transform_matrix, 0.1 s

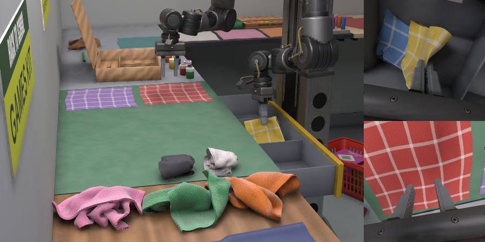R 340 -226 874, 4 -1 -100, 97 -23 4, 36. L 129 124 763, 5 22 -98, -22 -95 -22, 3. Base. Camera 1101 1709 1437, -36 -87 -34, -92 39 -1
right matrix: 0.226 0.973 0.042 0.340 0.974 -0.226 -0.014 -0.226 -0.004 0.045 -0.999 0.874; gripper: 0.036
left matrix: 0.975 -0.218 0.048 0.129 -0.223 -0.951 0.216 0.124 -0.001 -0.221 -0.975 0.763; gripper: 0.003
base: 0.000 0.000 0.000

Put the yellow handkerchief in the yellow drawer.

right matrix: 0.226 0.973 0.042 0.340 0.974 -0.226 -0.014 -0.225 -0.004 0.045 -0.999 0.875
left matrix: 0.975 -0.218 0.048 0.129 -0.223 -0.951 0.215 0.122 -0.001 -0.220 -0.976 0.763; gripper: 0.005
